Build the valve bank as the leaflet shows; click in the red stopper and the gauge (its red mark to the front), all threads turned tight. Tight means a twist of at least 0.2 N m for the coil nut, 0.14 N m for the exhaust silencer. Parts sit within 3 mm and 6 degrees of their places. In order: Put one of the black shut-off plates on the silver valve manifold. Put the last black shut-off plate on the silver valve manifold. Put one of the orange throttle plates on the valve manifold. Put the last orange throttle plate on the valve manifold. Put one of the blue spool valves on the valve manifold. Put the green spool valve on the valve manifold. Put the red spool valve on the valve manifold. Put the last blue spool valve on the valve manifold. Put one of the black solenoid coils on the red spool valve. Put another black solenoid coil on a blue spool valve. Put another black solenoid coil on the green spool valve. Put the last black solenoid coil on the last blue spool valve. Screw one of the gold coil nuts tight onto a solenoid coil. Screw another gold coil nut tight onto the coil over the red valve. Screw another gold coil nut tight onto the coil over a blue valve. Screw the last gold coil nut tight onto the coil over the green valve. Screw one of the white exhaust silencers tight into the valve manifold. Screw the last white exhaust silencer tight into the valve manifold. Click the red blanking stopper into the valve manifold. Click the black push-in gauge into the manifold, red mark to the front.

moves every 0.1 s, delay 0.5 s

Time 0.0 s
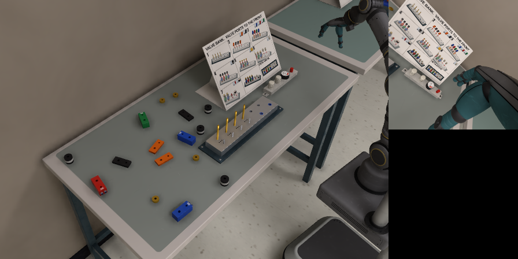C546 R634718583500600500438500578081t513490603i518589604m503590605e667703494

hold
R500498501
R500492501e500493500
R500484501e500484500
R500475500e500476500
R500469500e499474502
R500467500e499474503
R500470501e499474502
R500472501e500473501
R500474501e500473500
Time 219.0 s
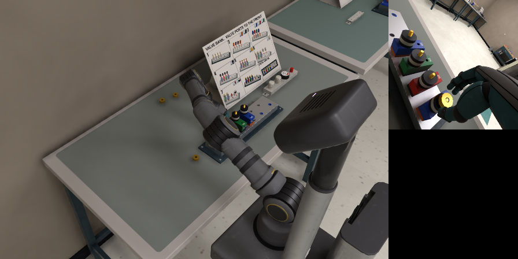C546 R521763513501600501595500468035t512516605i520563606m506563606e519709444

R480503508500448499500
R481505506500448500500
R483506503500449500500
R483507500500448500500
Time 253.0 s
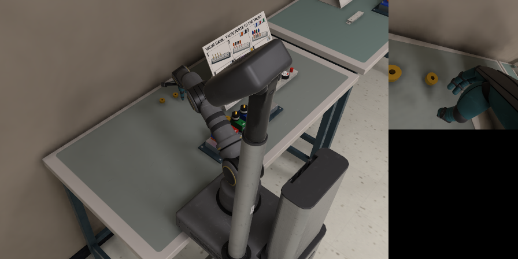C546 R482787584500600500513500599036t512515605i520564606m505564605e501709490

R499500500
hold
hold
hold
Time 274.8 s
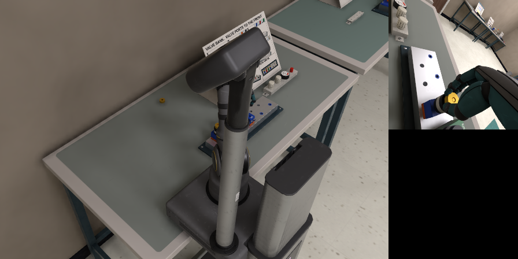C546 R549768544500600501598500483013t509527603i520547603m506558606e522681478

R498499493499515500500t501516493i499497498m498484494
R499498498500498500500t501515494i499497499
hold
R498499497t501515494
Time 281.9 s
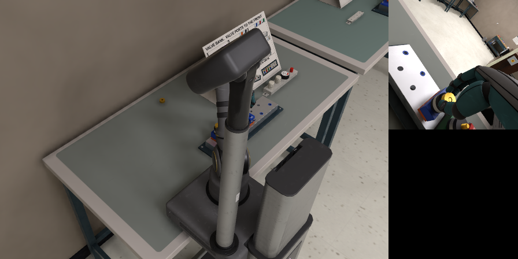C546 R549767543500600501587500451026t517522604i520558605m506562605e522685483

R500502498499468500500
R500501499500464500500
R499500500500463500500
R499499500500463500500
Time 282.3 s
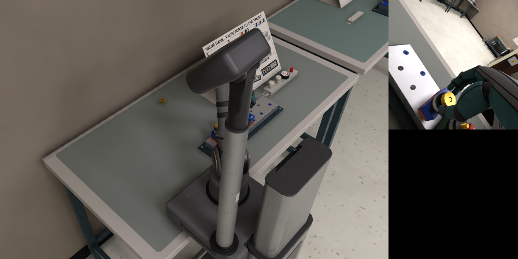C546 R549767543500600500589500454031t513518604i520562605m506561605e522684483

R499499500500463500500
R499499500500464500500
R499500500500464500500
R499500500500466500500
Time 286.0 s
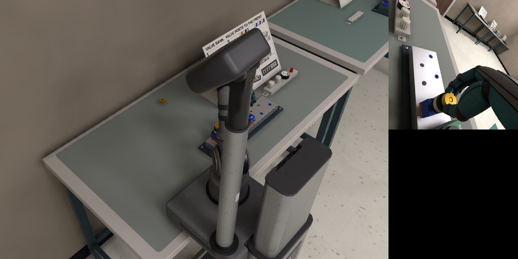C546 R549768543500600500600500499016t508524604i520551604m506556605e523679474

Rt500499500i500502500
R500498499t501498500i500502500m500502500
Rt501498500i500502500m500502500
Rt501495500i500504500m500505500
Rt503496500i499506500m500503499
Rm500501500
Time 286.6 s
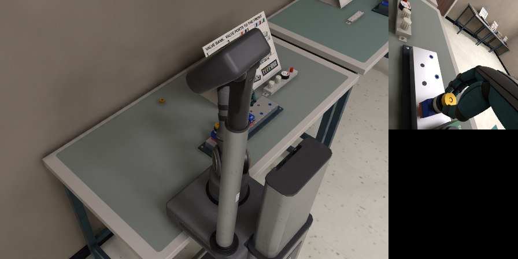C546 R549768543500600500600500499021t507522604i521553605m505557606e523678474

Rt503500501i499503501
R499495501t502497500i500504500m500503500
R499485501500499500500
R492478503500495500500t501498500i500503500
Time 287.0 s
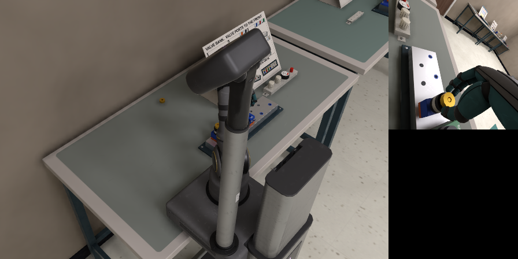C546 R549767542499600500600501499028t509518604i521557605m505561605e523678474

R481476507500487500500m500501500
R465480513500477500500
R449487519500467500500
R435494524500459500500
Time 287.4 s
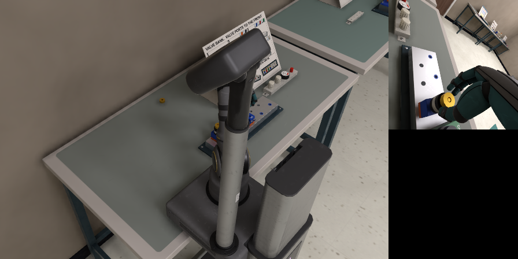C546 R549766543499600501600501499034t512516604i520562605m506563605e523678473

R426502528500453500500
R421507530500451500500
R418512531501450500500
R418517531501451500500
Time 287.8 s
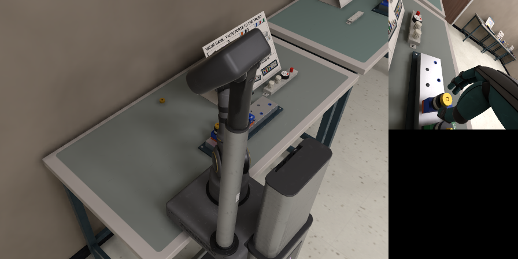C546 R540759546499600500598501520036t512515604i520564605m506564605e522676469

R419520532501451501500
R420524533500451501500
R421526534500451501500e492525536
R424530534500452501500e496532542
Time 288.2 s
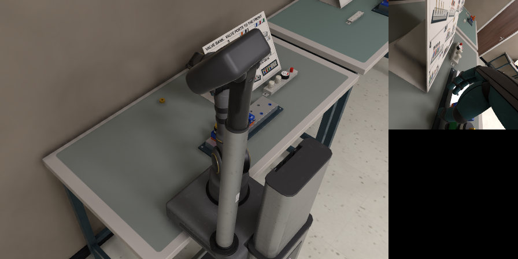C546 R515760555500600500574500567036t512515604i520564605m506564605e519677469

R429533534501453501500
R438535531501457501500
R449535527501463501500
R464533520501472501500
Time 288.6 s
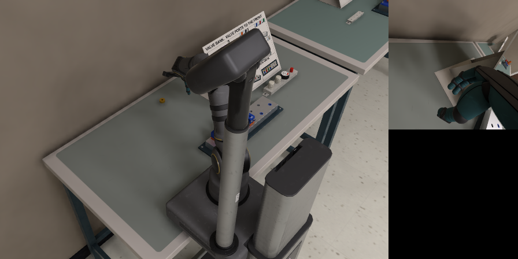C546 R488767566500600499527501596036t512515604i520564605m506564605e514683478

R478530514501482501500
R489522508501490502500
R495513503
R499506501500498501500
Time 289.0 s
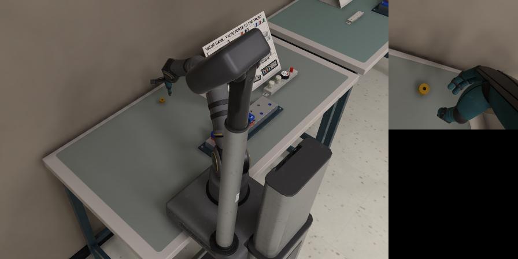C546 R466778576501600499477501597036t512515604i520564605m506564605e514696493

hold
hold
hold
hold
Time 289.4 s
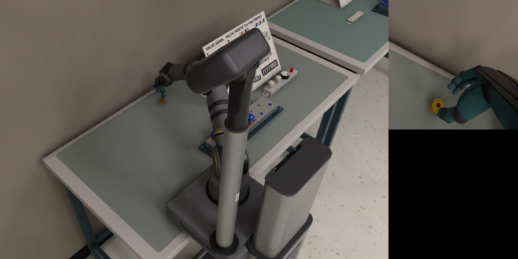C546 R461786579500600500461500592036t512515604i520564605m506564605e514705499

hold
R501499500
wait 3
R502507498
R503514497
R503519496
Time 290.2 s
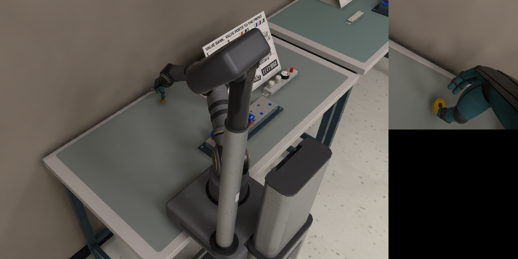C546 R461787579500600500461500592036t512515604i520564605m506564605e515705499

R502518498
R501513499
hold
hold
hold
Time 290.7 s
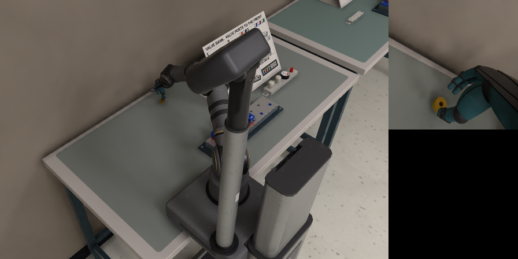C546 R461790579500600500461500592036t512515604i520564605m506564605e514706499

hold
R500499500500499499500t500506500i500495500m500495500
Rt500511500i500489500m500489500
Rt500511500i500488500m500488500
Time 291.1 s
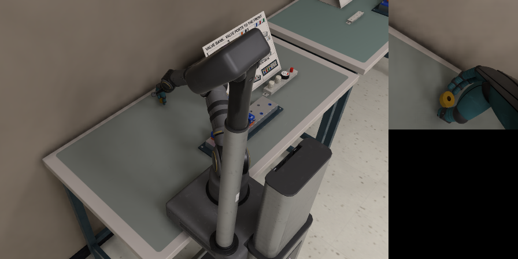C546 R462794578500600500461500592036t512515604i520564605m506564605e513707500

Rt501504499i500498499m500498499
Rt501510497i499497499m500497498
Rt502518494i499495498m499494497
Ri499492498m499492497
R500498500t501516495i499491498m499491497
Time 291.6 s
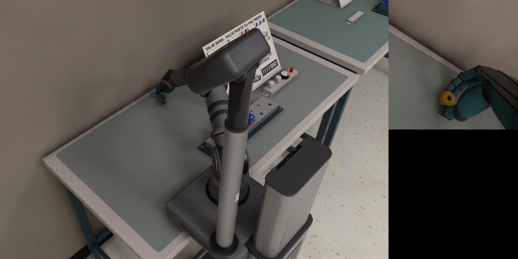C546 R462794578500600500460500592021t512523605i520556606m506556606e513707500

R501492499500499501500i499490497m500491497
R503484497500497501500
R508475492500491500500t501513496i499492498m500494498
R515469486500484500500t500511497i499494498m500495498
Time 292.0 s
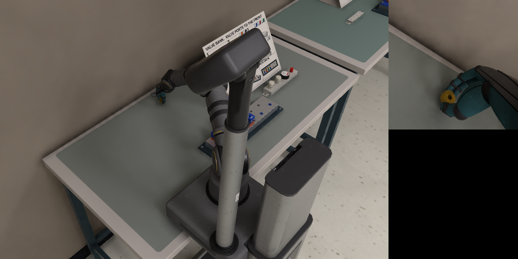C546 R462794578501600500460500592018t513525604i520557605m505556605e513707500

R522464478500474500500
R528460472500467500500t501514496i499492498m500494498
R533457466499460500500t501516495m500493497e581500490
R535455461500457500500t501517495i499491498m500492497e580508487
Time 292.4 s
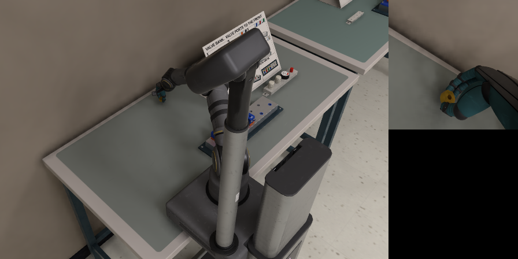C546 R463790577500600500457500590018t513525604i520556605m505555605e516705499

R534455459500457501500
R530458459500460501500
R524465463499465501500
R518473467499471500500
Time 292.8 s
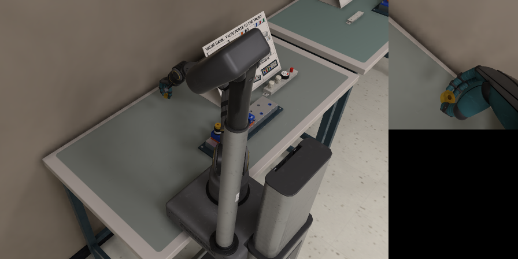C546 R471778569501600500430501572018t512525604i520556605m505555605e536700496

R513481475499479500500
R508488482499485500500
R505493490
Rt502514496i498492498m500493498
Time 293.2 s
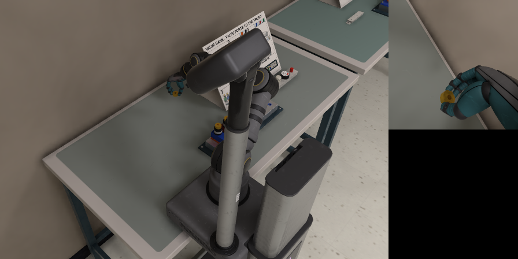C546 R481764556500600501406500534018t512525604i521555605m505555605e556703491

R501499499499499500500t501512496i498493498m500494498
hold
R499500500t501512497
hold
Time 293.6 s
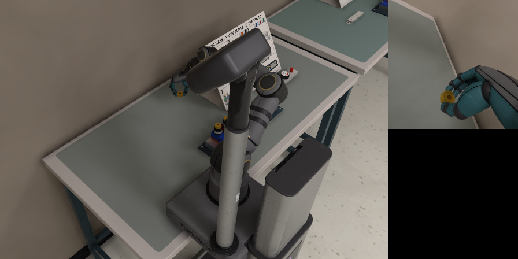C546 R484759549500600501401500514018t512525604i521555605m505555605e561704489

hold
hold
R499500500
hold
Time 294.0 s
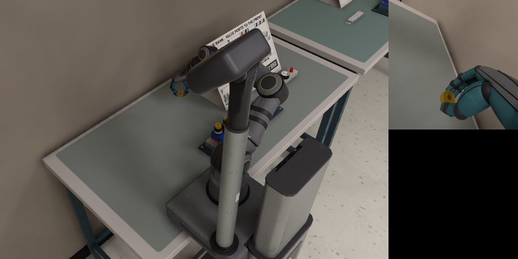C546 R485759548500600500401500513018t512525604i520556605m506555605e561704489

hold
B497499500
B489494500
B477488501
B465481501
B455476502
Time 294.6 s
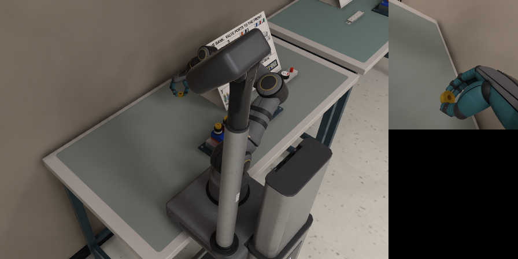C546 R485759548500600500401500513018t512524604i520556605m506555605e561704489

B448472502
B443470502
B441469502
R500500500 B442470502
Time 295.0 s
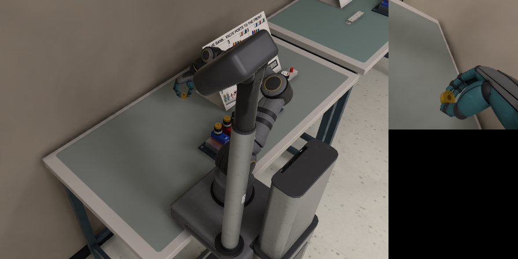C546 R493759546500600500401500513018t512524604i520556605m506555605e570704486

B446472502
B453475502
B462480501
B474486501
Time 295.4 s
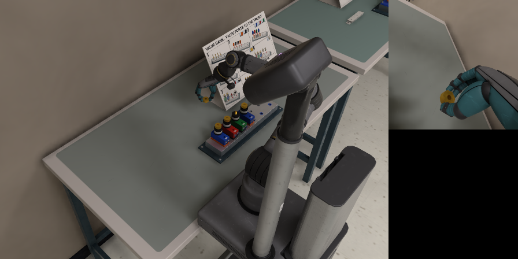C546 R517759539500600500401500512018t512524604i520556605m506555605e594704480

B486493501
hold
hold
hold
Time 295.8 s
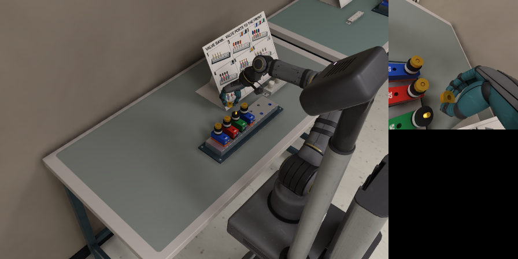C546 R538759533500600500401500512018t512524604i520556605m506555605e615704474

hold
hold
hold
R498504501
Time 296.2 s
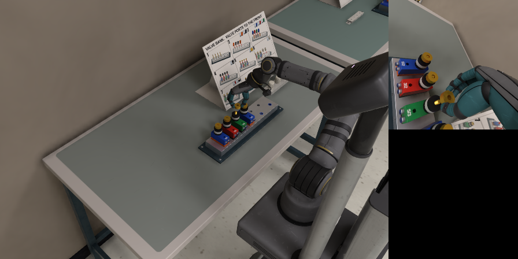C546 R541759532500600500401500511018t512524604i520556605m506555605e619704473

R497507501
R497510501
R497510501
Rt501513496i499494498m499495498
R499504500
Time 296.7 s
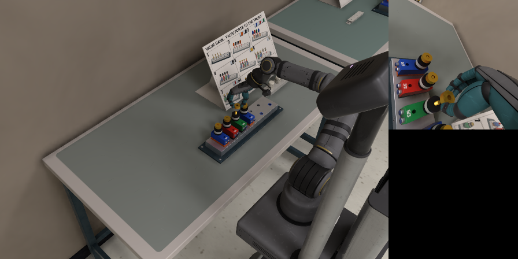C546 R541759532500600500401500511018t512524604i520556605m506555605e619704473

hold
hold
hold
R500500501499500500500
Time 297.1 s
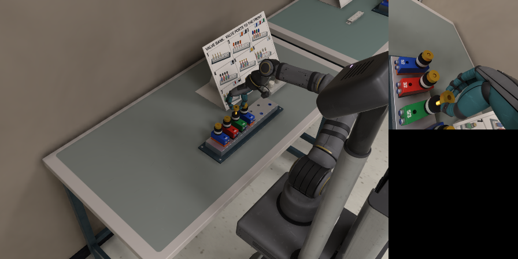C546 R540763532500600500401500511018t512524604i520556605m506555605e618705474

R501501501
R502502502499500501500
R502504501499500501500
R501506501
R500507500
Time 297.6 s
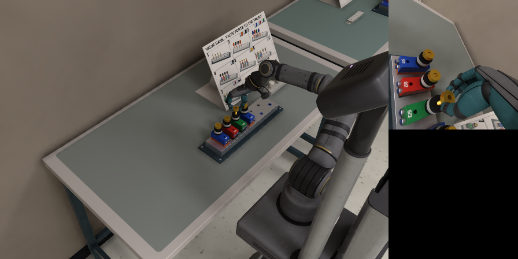C546 R540763532500600500401500511018t512525604i520556605m505555605e618706474

R499507500
R499507500
R500506500
hold
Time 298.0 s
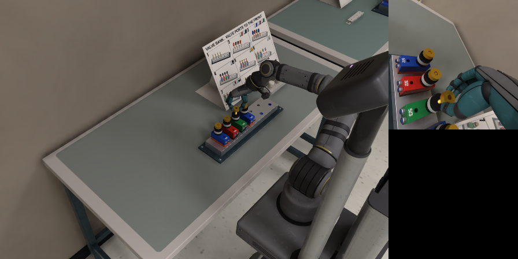C546 R541764532499600499401499512018t512525604i520556605m505555605e619707475

R500501500
hold
hold
R498500500500523499500
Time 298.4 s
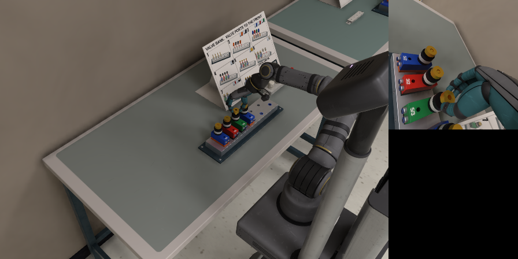C546 R541767532499600498401499511018t512525604i520556605m505555605e619708475

R497500500501546498500
R497501499501565498500
R498502499501570499500t500514496i499493499
R499501500501566500500t501516495m500495499e411435451
R500499501501559501500t503518494i499492498m500494498
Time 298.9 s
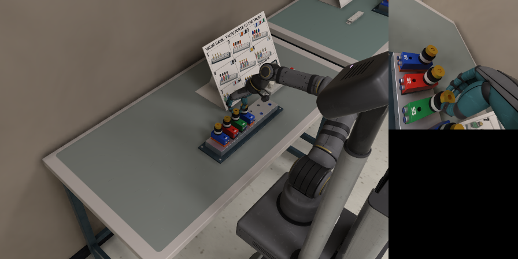C546 R541767532499600498401500516018t512525604i520556605m505555605e619706475

R500497502502550501500t504518494m500492498e437478470
R500497502502534501500
hold
hold
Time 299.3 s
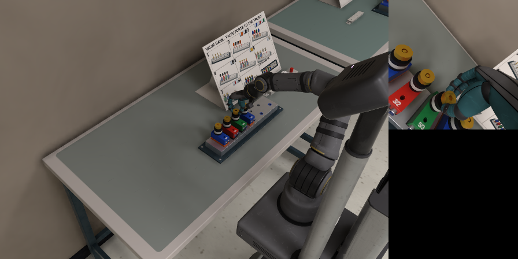C546 R540768532501600498438502578018t510524604i520555605m505555605e599681460

hold
hold
R500500501500500500500
hold
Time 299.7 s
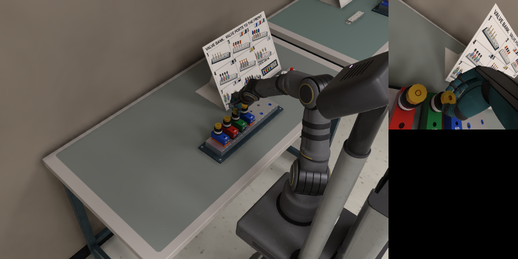C546 R540767532499600500478500598018t510525604i520555605m505555605e583676452

Rt504518494m500493497
hold
hold
R500500501500500500500
hold
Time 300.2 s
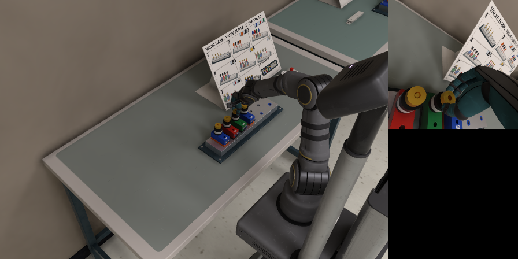C546 R540767532499600500480500598018t511524604i520555605m505554605e583676452

hold
hold
R499499501500499499500t502512496i499494498m500496498
R499498501t501503500i500499500m500499500
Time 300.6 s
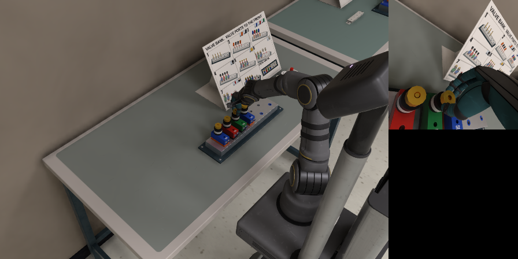C546 R540767532499600500480500598018t511524604i520555605m505554605e583676452

R499498501500499499500t500499500i500501500m500501500
R498498502t500499500i500502500m500501500
R493500508t500499500i500502500m500502500
R487501514500501500500t500499500i500503500m500503500
R485501519t501495499i500506500m500507500
R488501520t503499499
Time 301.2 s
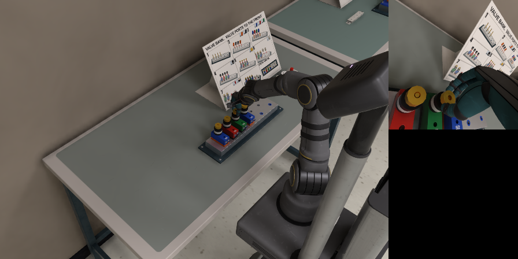C546 R540767532499600500479500598020t512523604i520555605m505555605e583676452

R495501521t503504499
R503500520t502508499
R511500516t499510499
R516500510t496510499
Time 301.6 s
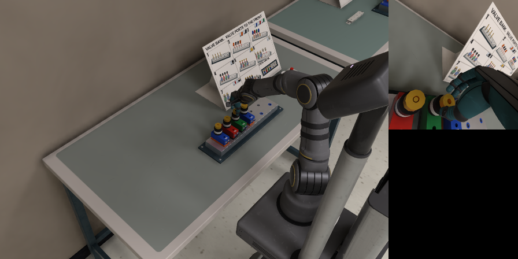C546 R538767534500600500479500598032t510514605i520558605m505557605e582677455

R519501501t493507500
R517501493t492502500
R512501487t495498501
R505501483t497495501
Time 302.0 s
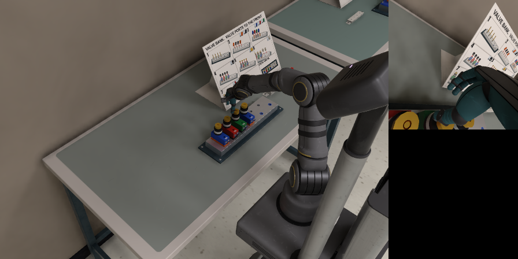C546 R536767540499600500480500598039t518511604i520563605m505563605e582680460

R497501484t499493501
R490501486t501492501
R485500492t503491501
R481500498t506493501
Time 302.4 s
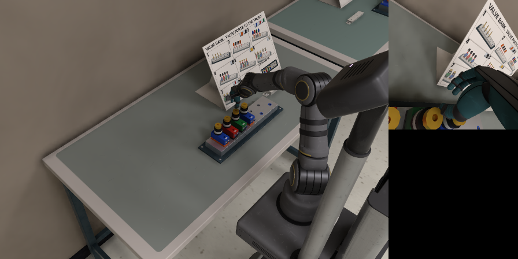C546 R541767541499600500480500598027t512523603i520563605m505563605e584678458

R482500506t509497501
R486500513t510502501
R494500518t508506501
R502500519t505509500
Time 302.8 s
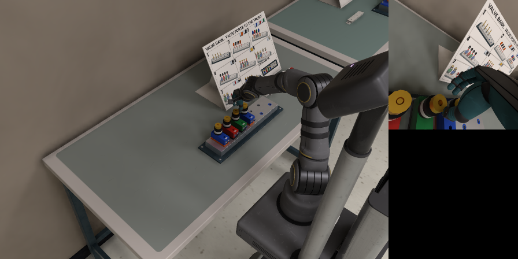C546 R541767536500600500480500598033t506517604i520563605m505563605e582677455

R510501516t501511500
R515500510t498511499
R518501502t496509499
R518501494t494504499
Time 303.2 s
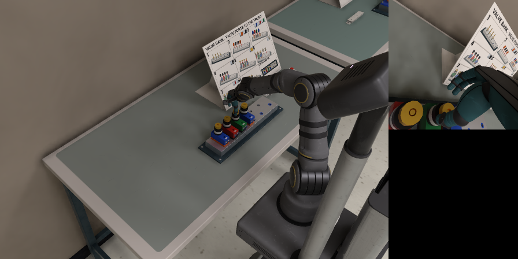C546 R536767537500600500479500598044t514506605i520563605m505563605e581679458

R513501488t492499500
R507501483t490494501
R499502482t491489502
R492502484t494485502
